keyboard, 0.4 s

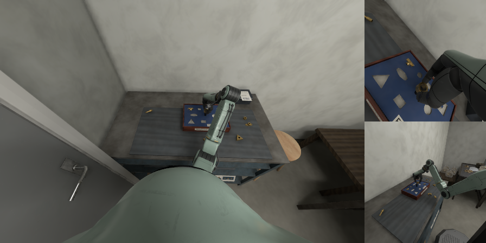R 161 601 557, -2 100 2, -33 -3 94, 13, tips 20 33 149, 21 76 150, 9 54 76, -14 52 67. Base. Camera 1544, 0 80 60, 100 0 0

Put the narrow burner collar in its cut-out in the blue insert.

> d65 f39 w14 e2 x13
